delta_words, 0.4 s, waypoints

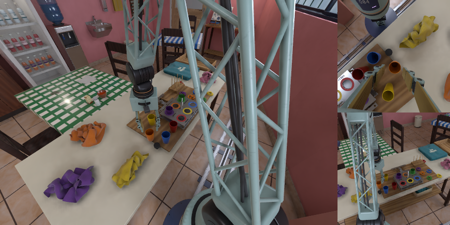R -110 575 468, 0 100 0, -99 0 -10, 68. Base. Head -22 44. Camera 700, 0 70 71, 100 0 0

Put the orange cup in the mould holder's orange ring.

R left 2 down 37 near 5 tipaway 0 B500500500 E501500
